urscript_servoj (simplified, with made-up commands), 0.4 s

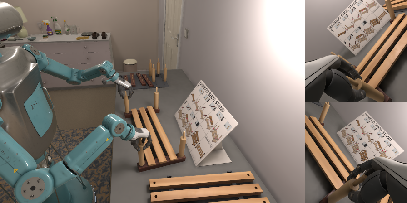R joints 46 35 -35 97 42 -73 15, 568 -214 159, 2 2 -100, 94 33 2, 11, tips 11 33 123, 32 60 125, 5 57 123. L joints 38 34 -29 107 32 -82 26, 536 222 159, 1 -1 -100, -99 16 -1, 17, tips 14 -30 124, 23 -64 125, 5 -61 125. Torso joints 336. Base. Camera 505 -759 767, 17 82 -55, 98 -20 0
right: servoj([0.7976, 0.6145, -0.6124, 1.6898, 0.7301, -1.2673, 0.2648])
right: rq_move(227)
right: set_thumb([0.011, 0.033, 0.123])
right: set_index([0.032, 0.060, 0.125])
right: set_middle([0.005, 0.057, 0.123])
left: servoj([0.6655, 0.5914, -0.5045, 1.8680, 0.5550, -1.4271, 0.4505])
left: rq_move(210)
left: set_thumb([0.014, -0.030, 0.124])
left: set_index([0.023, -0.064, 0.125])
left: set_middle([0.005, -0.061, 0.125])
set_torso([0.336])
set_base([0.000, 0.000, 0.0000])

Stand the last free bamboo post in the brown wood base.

right: servoj([0.7793, 0.6095, -0.6205, 1.6697, 0.7182, -1.2414, 0.2568])
right: rq_move(255)
right: set_thumb([0.023, 0.060, 0.112])
right: set_index([0.020, 0.034, 0.113])
right: set_middle([0.005, 0.053, 0.122])
left: servoj([0.6431, 0.5888, -0.5129, 1.8493, 0.5406, -1.3965, 0.4455])
left: rq_move(249)
left: set_thumb([0.020, -0.061, 0.111])
left: set_index([0.020, -0.042, 0.116])
left: set_middle([0.005, -0.051, 0.121])
